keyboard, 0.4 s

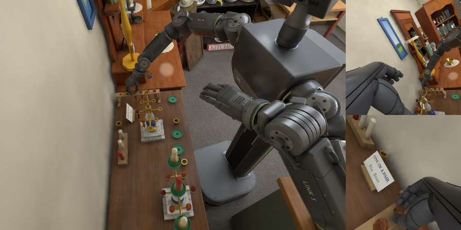R -238 863 789, 0 100 -1, -84 0 -54, 15, tips 13 25 105, 20 52 105, 5 52 106, -8 34 54, -18 33 49. L 128 389 317, -12 88 46, 67 42 -62, 81, tips 13 10 103, 18 -89 104, 3 -90 105, -11 -90 102, -24 -88 86. Base. Camera 951, 0 81 58, 100 0 0

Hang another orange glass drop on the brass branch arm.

R> r23 x14 index 0 -1 0 middle 0 -1 -1 ring 0 0 -1 little 1 0 -2
